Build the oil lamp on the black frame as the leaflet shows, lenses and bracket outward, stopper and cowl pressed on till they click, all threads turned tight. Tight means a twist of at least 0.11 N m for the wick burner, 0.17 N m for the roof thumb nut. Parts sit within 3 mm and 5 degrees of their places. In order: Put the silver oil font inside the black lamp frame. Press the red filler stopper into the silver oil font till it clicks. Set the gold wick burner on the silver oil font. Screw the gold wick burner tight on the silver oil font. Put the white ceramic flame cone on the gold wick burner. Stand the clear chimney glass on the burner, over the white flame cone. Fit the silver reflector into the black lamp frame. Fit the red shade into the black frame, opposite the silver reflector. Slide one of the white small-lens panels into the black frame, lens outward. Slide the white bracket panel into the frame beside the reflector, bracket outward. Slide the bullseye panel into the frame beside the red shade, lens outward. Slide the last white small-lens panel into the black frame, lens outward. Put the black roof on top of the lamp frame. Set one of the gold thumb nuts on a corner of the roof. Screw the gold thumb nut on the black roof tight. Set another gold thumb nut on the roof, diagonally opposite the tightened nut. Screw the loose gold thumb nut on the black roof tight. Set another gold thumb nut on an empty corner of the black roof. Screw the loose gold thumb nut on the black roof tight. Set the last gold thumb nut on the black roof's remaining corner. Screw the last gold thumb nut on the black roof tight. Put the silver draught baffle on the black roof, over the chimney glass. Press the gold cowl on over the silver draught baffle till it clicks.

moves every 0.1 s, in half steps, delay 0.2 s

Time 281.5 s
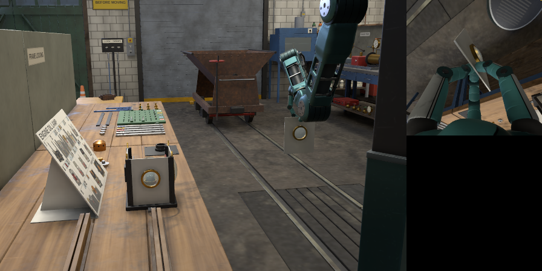C514 R598578643500600500418500442000t500494651i509505652m495503651e591557579

B500500457
B500500463
B500500468
B500500474
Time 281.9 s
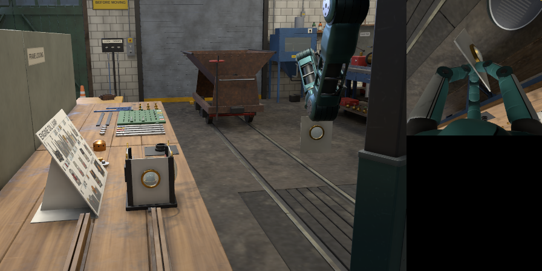C514 R614578644500600500411500455000t500494651i509505652m495503651e598557581

B500500480
B500500485
R498498499 B500500491
hold
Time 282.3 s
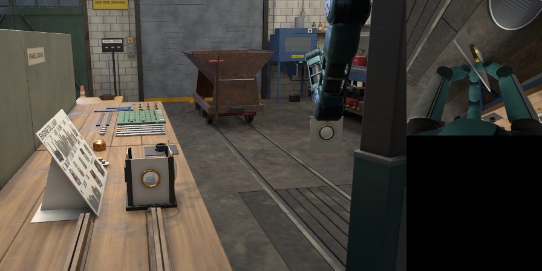C514 R621578643500600500408500460000t500494651i509505652m495503651e601557582

B505500500
B513500500
R497500503 B521500500
B528500500
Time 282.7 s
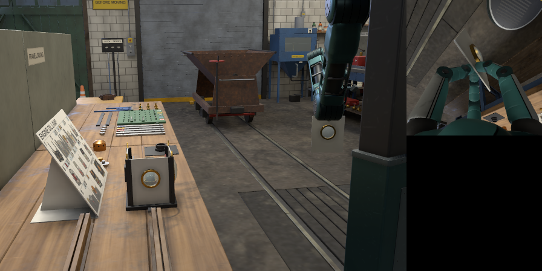C514 R620578646499600500408500460000t500494651i509505652m495503651e600557584

B536500500
B543500500
R499500502 B549500500
B554500500
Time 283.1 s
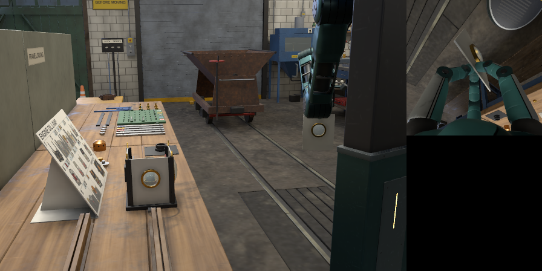C514 R611578661500600500408500460000t500494651i509505652m495503651e592557597

B559500500
B563500500
B567500500
B568500500
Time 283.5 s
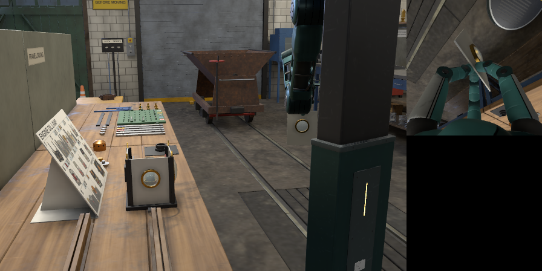C514 R597578684500600500408500460000t500494651i509505652m495503651e579557619

B570500499
B570500499
B569500500
B567500500
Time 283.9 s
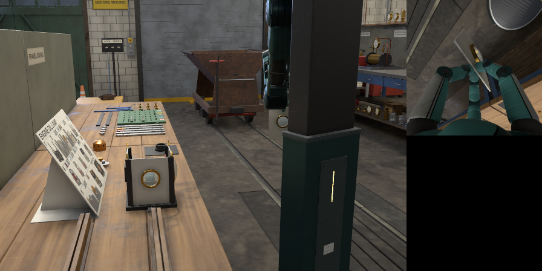C514 R583578707500600500408500460000t500494651i509505652m495503651e563557645

B564500500
B561500500
B557500500
B551500499
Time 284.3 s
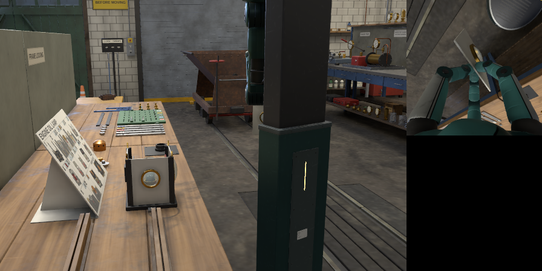C514 R568578732500600500408500460000t500494651i509505652m495503651e549557670

B544500499
B538500500
B531500500
B524500500
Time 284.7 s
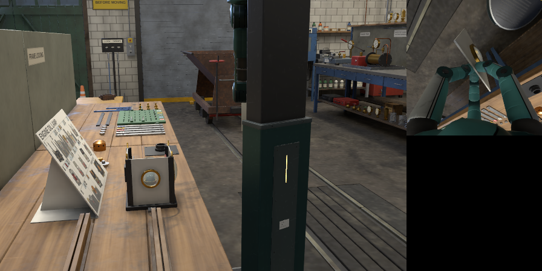C514 R558578749500600500408500460000t500494651i509505652m495503651e538557687

B516500500
B507500500
hold
B501500500
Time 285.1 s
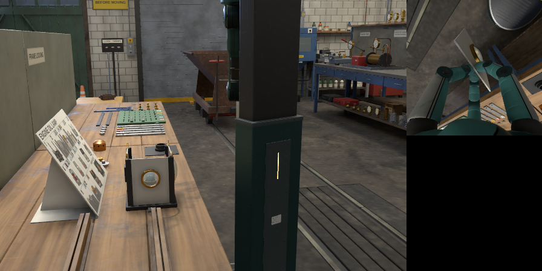C514 R554579756500600500408500460000t500494651i509505652m495503651e534557694

hold
B503500500
B504500500
B505500500
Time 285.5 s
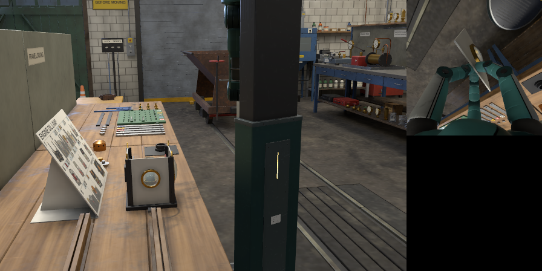C514 R554578756500600500408500460000t500494651i509505652m495503651e534557694

B505500500
B506500500
B507500500
B508500500
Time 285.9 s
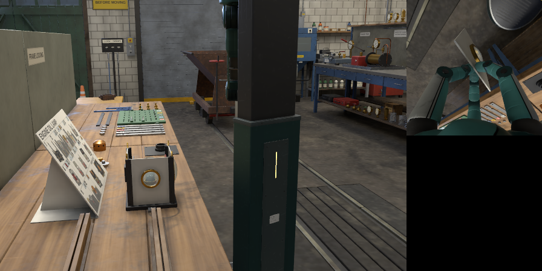C514 R553578758500600500408500460000t500494651i509505652m495503651e533557696

B509500500
B509500500
B509500500
B510500500
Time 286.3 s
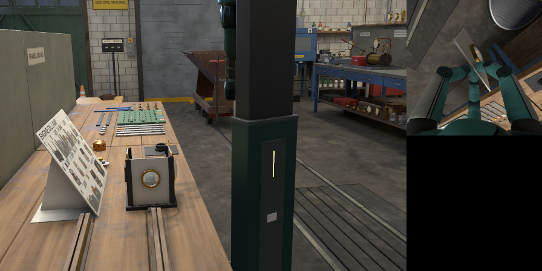C514 R551578761500600500408500460000t500494651i509505652m495503651e531557699

B510500500
B510500500
B510500500
B511500500
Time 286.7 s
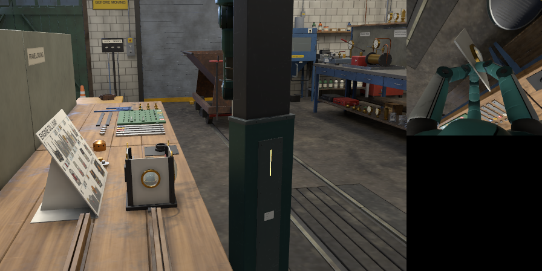C514 R549578765500600500408500460000t500494651i509505652m495503651e529557703

B511500500
B511500500
B510500500
B510500500
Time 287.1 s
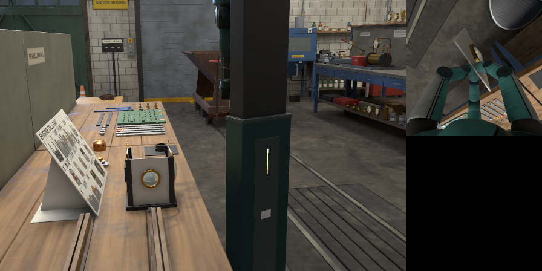C514 R546578769500600500408500460000t500494651i509505652m495503651e526557707

B510500500
B510500500
B509500500
B508500500
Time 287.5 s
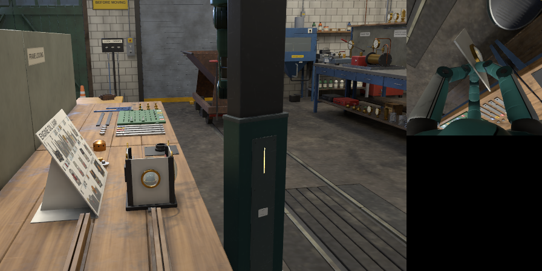C514 R544578773500600500408500460000t500494651i509505652m495503651e524557711

B508500500
B507500500
B507500500
B506500500
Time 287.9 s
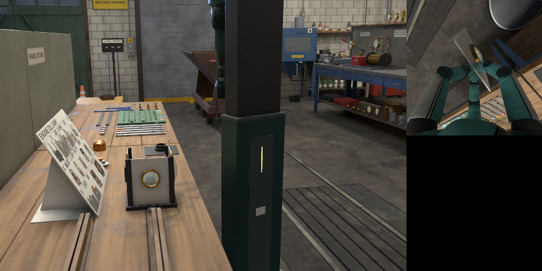C514 R542578775500600500408500460000t500494651i509505652m495503651e522557714

B505500500
B504500500
B503500500
B502500500
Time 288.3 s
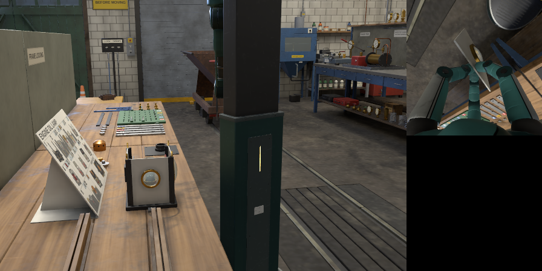C514 R541578778500600500408500460000t500494651i509505652m495503651e521557716

hold
hold
hold
hold
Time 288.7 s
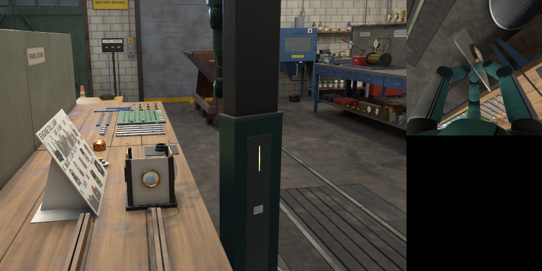C514 R541578778500600500408500460000t500494651i509505652m495503651e521557716

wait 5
Rm532481468
Rt500525480
Rm531482468
Rt500524481
Rm530483469
Rt500523481
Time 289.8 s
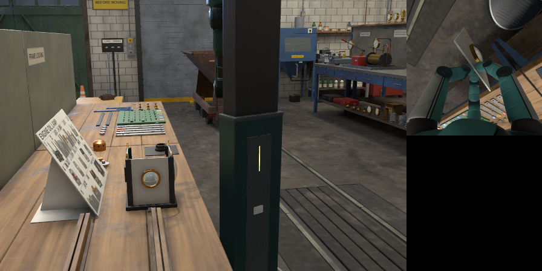C514 R541578778500600500408500460000t500494650i509505652m495503651e521557716

Rm529483469
Rt500522481
Rt500521482m528484470
Rt500522483m529483471 B500500499
Rt500523483i466480469 B500500492
